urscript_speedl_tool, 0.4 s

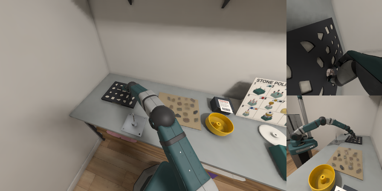R -128 632 624, 26 85 46, -87 0 48, 9, tips 15 30 125, 16 63 125, 7 45 62. Base. Head 41 48. Camera 1430, 0 74 67, 100 0 0

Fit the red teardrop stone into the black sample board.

speedl(in_tool([0.003, -0.001, 0.003, 0.00, 0.00, 0.00]), a=5)
rq_move(255)
set_thumb([-0.002, -0.011, 0.003])
set_index([-0.002, 0.010, 0.002])
set_middle([0.000, 0.000, 0.000])
set_base([0.000, 0.000, 0.000])
set_head([0.00, 0.00])
